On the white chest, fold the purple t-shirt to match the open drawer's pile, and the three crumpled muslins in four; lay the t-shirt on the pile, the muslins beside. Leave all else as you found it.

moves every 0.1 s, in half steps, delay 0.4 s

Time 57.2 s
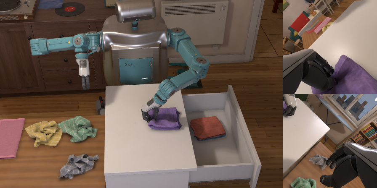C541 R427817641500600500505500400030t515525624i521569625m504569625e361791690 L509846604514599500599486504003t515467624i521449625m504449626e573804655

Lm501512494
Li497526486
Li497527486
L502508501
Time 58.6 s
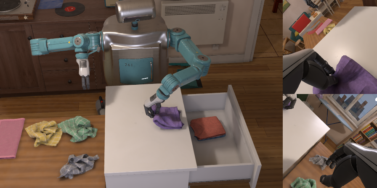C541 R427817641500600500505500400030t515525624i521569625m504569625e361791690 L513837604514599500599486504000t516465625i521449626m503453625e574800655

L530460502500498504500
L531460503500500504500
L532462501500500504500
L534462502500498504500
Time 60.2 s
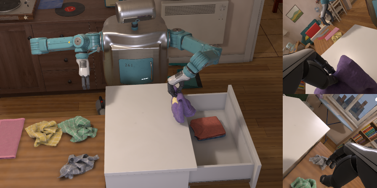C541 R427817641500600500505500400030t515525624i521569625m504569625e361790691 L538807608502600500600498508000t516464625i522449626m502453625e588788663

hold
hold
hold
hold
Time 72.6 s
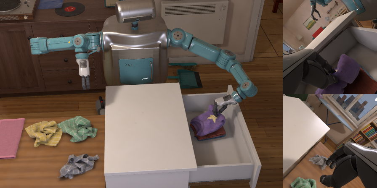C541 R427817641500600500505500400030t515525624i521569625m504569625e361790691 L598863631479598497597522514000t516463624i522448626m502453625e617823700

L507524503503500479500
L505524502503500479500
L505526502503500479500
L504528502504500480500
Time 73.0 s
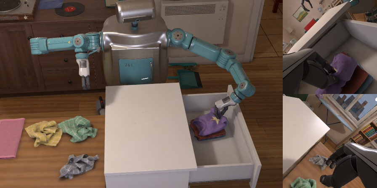C541 R427817641500600500505500400030t515525624i521569625m504569625e361790691 L602868632494600499599506514000t516463624i522448626m502453625e617823701

L502524501503500484500
L500516500500500489500
L500508500501500494500
hold
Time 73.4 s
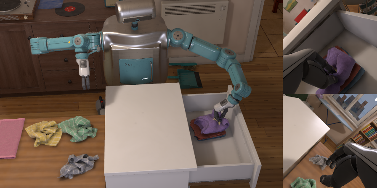C541 R427817641500600500505500400030t515525624i521569625m504569625e361790691 L604874632509600501599491514000t516463624i522448626m502453625e617823701

hold
hold
hold
hold
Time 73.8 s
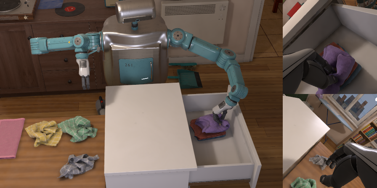C541 R427817641500600500505500400030t515525624i521569625m504569625e361790691 L604877632516599502598484514000t516463624i522448626m502453625e617823701

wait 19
L500500500499502502500
L497500501499502506500
L494500499500504511500
L494498499499506513500
L494498499499508513500
L494498499499508513500
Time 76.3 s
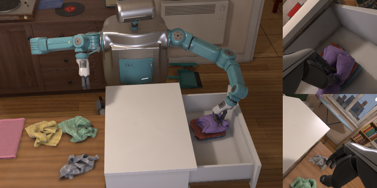C541 R427817641500600500505500400030t515525624i521569625m504569625e361790691 L604877632515599502598485513000t516463624i522448626m502453625e617823701

L492498499499508513500
L492498499499508513500
L494498499500506511500
L497500501499504506500
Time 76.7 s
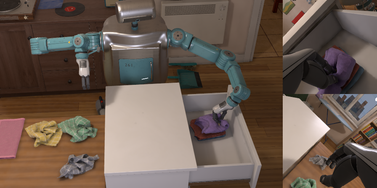C541 R427817641500600500505500400030t515525624i521569625m504569625e361790691 L603876632507600501599493510000t516463624i522448626m502453625e617824700

L498500499
hold
hold
hold
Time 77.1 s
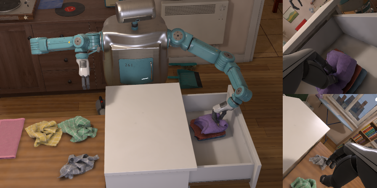C541 R427817641500600500505500400030t515525624i521569625m504569625e361790691 L601876632498600500600502504000t516463624i522448626m502453625e615826698

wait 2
L500498500501498498500t504464482
L502496501501498494500t502475489i497518492m502503497
L502492501501498487500t500497497i499496499m501488500
L502488501501496483500t499513500i499485500m500478501
L504486500499496482500t499516500i499482499m501482500
L506488501501498483500t499516501i499483499m501485500
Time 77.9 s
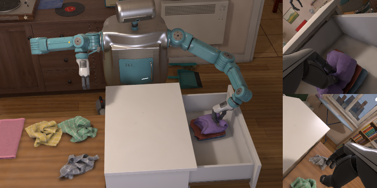C541 R427817641500600500505500400030t515525624i521569625m504569625e361790691 L601876632498600500600502504000t516463624i522448626m502453625e615826698

L504488502501498483500t499507500i500493499m501494500
L505490502502498481500t500501500i500499500
L513490501502498481500
L517492501502498481500
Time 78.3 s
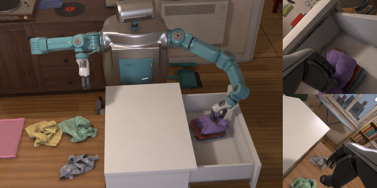C541 R427817641500600500505500400030t515525624i521569625m504569625e361790691 L602873632509600501599491507020t516471624i521436626m503435625e616824699

L519494502502496481500
L519492502501496483500
L514490502502498486500
L509486500502498486500
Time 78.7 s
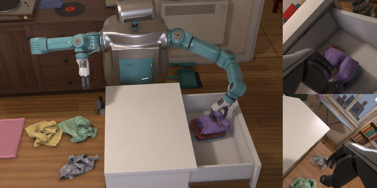C541 R427817641500600500505500400030t515525624i521569625m504569625e361790691 L603871632520598502598480508033t515478624i521429625m504429625e617822700

L503474499501496492500e503484499
L500460500500496500500
L500450500500496504500
L500446500500496504500
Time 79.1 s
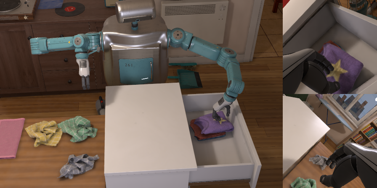C541 R427817641500600500505500400030t515525624i521569625m504569625e361790691 L608869633533594503594466510032t515477624i521430625m504429625e618820700

L498450499500494504500
L497454501498492504500
L491456500498492504500
L486456498499492506500
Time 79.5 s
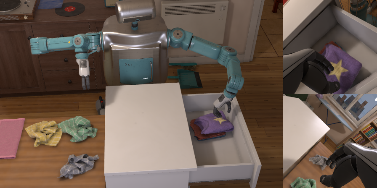C541 R427817641500600500505500400030t515525624i521569625m504569625e361790691 L608862633536593505593464512032t515477624i521430625m504429625e618817699

L479458497499492506500
L477458498498492504500
L471460500498492504500
L467462501500492504500
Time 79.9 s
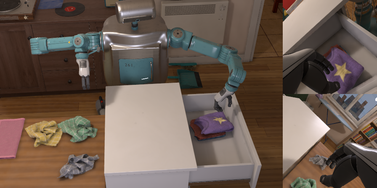C541 R427817641500600500505500400030t515525624i521569625m504569625e361790691 L607852633533594506593467517032t515477624i521430625m504429625e618815698

L461464498500492504500
L459464499500492504500
L465472500498494504500
L476480500498496504500
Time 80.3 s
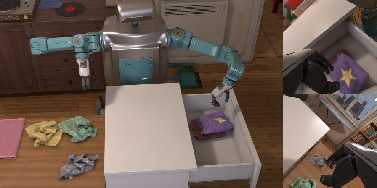C541 R427817641500600500505500400030t515525624i521569625m504569625e361790691 L603844633530595507593470522032t515477624i521430625m504429625e618813697

L487490499
L496496500
hold
hold
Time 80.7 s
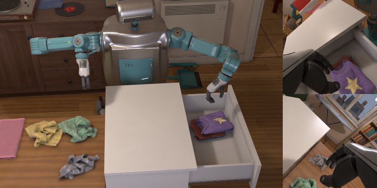C541 R427817641500600500505500400030t515525624i521569625m504569625e361790691 L594836633526596508592473528032t515477624i521430625m504429625e617812695

hold
L503502499499496502500t500506500i500494500m500494500
L504502495497490503500t500511500i500488500m500489500
L507504494494486504500t500516500i500484500m500484500
L509504495491482505500t500518500i500483500m500483500
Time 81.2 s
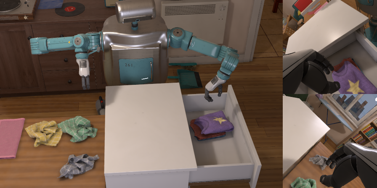C541 R427817641500600500505500400030t515525624i521569625m504569625e361790691 L593834633525597508592474529032t515477624i521430625m504429625e617812694

L511506496491480505500t500519500i500483500m500482500
L511508496491480505500t500516500i500486500m500482500
L511508496491480505500t500514499i500490500m500486500
L512508497490480507500i500492499
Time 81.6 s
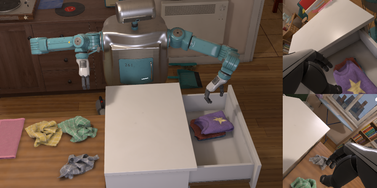C541 R427817641500600500505500400030t515525624i521569625m504569625e361790691 L593835632523597507591476535053t515487624i521419626m504419625e618812696

L512510497490480507500
L512510497490480507500
L510510498491480505500
L512510499491480505500
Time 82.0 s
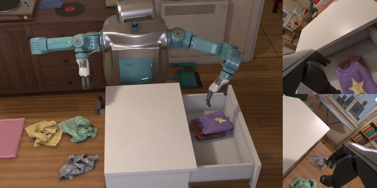C541 R427817641500600500505500400030t515525624i521569625m504569625e361790691 L595836631518598503585483551096t515510624i521398625m504395626e620812702

L512512499490480507500
L513514499490480507500
L513514499491480505500
L512514499491480505500
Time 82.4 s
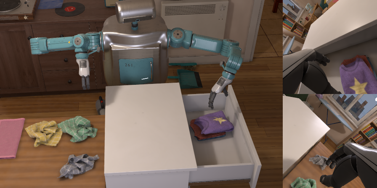C541 R427817641500600500505500400030t515525624i521569625m504569625e361790691 L597838630514599500578489562096t515512623i521395624m504394626e622810709

L512514499490480507500
L513514501490480507500
L514514502489480504500
L513514501490480502500
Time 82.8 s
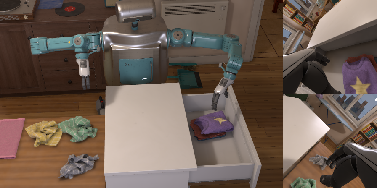C541 R427817641500600500505500400030t515525624i521569625m504569625e361790691 L600841629510599494567498575096t515512623i521394624m504394626e624807716

L513516501489480500500
L514518504488480497500
L515518505487482494500
L515518505489482495500
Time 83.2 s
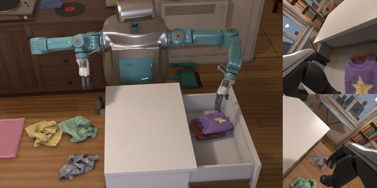C541 R427817641500600500505500400030t515525624i521569625m504569625e361790691 L603844629507599489555506584096t515512623i521394624m504394626e625802723

L515520505488480497500
L515522505488480497500e497488516
L515524505488482497500
L516524503486482496500
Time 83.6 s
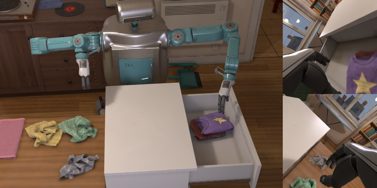C541 R427817641500600500505500400030t515525624i521569625m504569625e361790691 L606848630512598482543512590096t515512623i521394624m504394626e624796729

L515526505487482494500
L514526504489480495500
L514526504488480497500
L513528501488482497500
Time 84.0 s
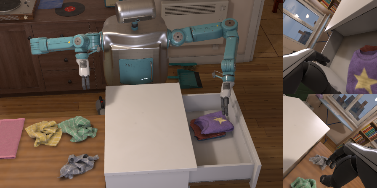C541 R427817641500600500505500400030t515525624i521569625m504569625e361790691 L609852630516596476532518593096t515512623i521394624m504394626e624793732

L513530501488484497500
L513534501491486496500
L511538500
L511540500
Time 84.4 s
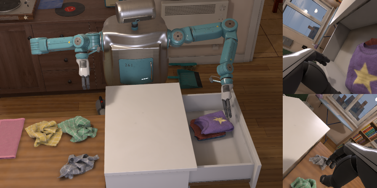C541 R427817641500600500505500400030t515525624i521569625m504569625e361790691 L613858631523592470518526595096t515512623i521394624m504394626e624794734

L508536501
L506528501
L503516499
hold
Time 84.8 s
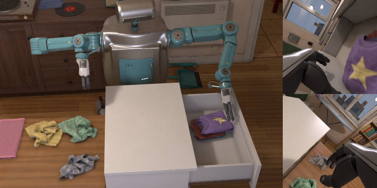C541 R427817641500600500505500400030t515525624i521569625m504569625e361790691 L615866631527590467511531594096t515512623i521394624m504394626e624798733

hold
hold
hold
hold
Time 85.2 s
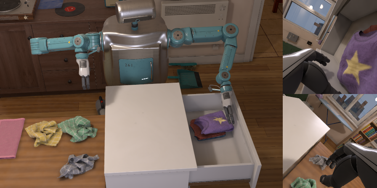C541 R427817641500600500505500400030t515525624i521569625m504569625e361790691 L616870631528590467511531594096t515512623i521394624m504394626e624800731

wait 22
L500504500
L501508498501500503500
L502516496
L501520494504498502500
L501522494
L502522496504498502500
L498522499
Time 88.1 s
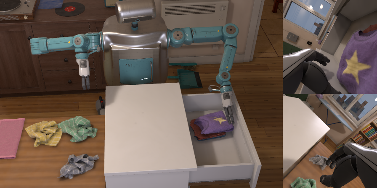C541 R427817641500600500505500400030t515525624i521569625m504569625e361790691 L616871631527591467511531595096t515512623i521394624m504394626e624800731

L497522501
L496516500
L492510499
L486504496
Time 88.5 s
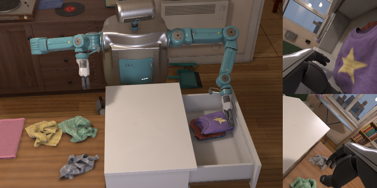C541 R427817641500600500505500400030t515525624i521569625m504569625e361790691 L617875630527591469510529595096t515512623i521394624m504394626e625803728

L484502493
L480500491
L478500490
L481498489
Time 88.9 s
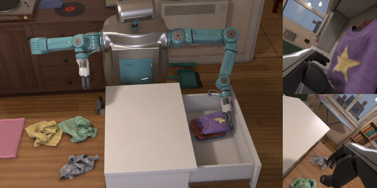C541 R427817641500600500505500400030t515525624i521569625m504569625e361790691 L616879630526592470509528595096t515512623i521394624m504394626e625804727

L484498491
L491500496
hold
hold
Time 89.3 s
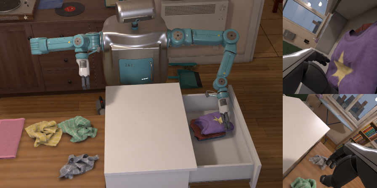C541 R427817641500600500505500400030t515525624i521569625m504569625e361790691 L612879628526592470509528595096t515512623i521394624m504394626e625806725

hold
hold
hold
hold
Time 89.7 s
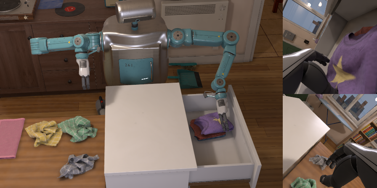C541 R427817641500600500505500400030t515525624i521569625m504569625e361790691 L609879627526592470510528595096t515512623i521394624m504394626e624807724

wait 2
L508498501t500490501i500510501m500506499
L516496503t500484501i500515501m500511499
L523492503t500484501i500514501m500512500
L521486503t500487500i500512500m500513500
L514478502t500487500i500512500m500513500
L506472501t500486500i500511500m500512500
L501466498t500487500i500512500m500512500
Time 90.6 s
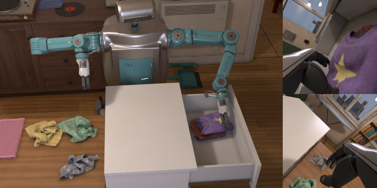C541 R427817641500600500505500400030t515525624i521569625m504569625e361790691 L612879628526592470509528595081t515500624i521407625m504402625e625806724

L501464498t500491500i500505500m500512500
L501464498t500498500i500505500m500510500
L501466498t500498500i500504500m500505500
L500468496505498504500m500499500
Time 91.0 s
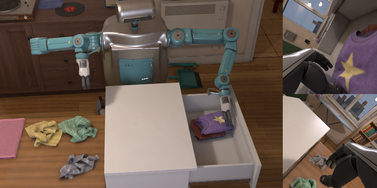C541 R427817641500600500505500400030t515525624i521569625m504569625e361790691 L614874628526592470509528595051t515485624i521421625m504417625e625804727

L496474494509496509500t501486497i499510498m500503499
L491478490511494509500t500499500i500502500m500501500
L486478487513492510500t501490498i500506498m500505499
L481478485515492511500t499506501i500495501m500500501
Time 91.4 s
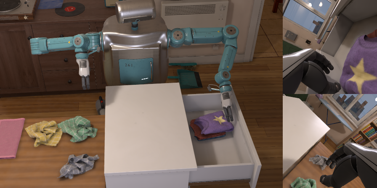C541 R427817641500600500505500400030t515525624i521569625m504569625e361790691 L614867628526592471509528596036t515479624i521428626m504428625e625801729

L477480483514492513500t500505501
L473482482514492513500i500495501
L472482479514492513500
L472486479515492511500t500501500
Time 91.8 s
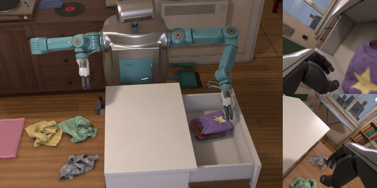C541 R427817641500600500505500400030t515525624i521569625m504569625e361790691 L612862626520596480503520598024t516471623i521434624m504430624e625802727

L471490481515492511500
L472494483515492511500
L472496483514494513500
L475498482514494513500e491508461
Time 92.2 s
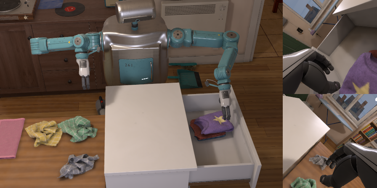C541 R427817641500600500505500400030t515525624i521569625m504569625e361790691 L606858622512599491496509599033t515477624i521429625m504429626e624806720

L477502483514494513500
L477504483514496513500
L476508485514496513500
L477510483514496513500
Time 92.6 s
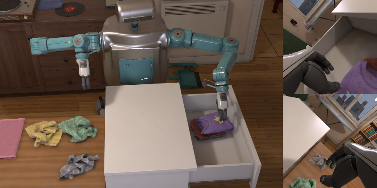C541 R427817641500600500505500400030t515525624i521569625m504569625e361790691 L600857619505600501491499600034t515477624i521429625m504429626e623810711

L477512483514496513500
L474514484514496513500
L476516485515496511500
L479514488511496509500
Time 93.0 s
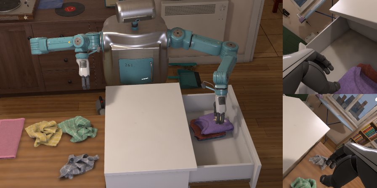C541 R427817641500600500505500400030t515525624i521569625m504569625e361790691 L594858616494599513488487598034t515478624i521429625m504429626e620812703

L484512491508496508500
hold
hold
L500500500
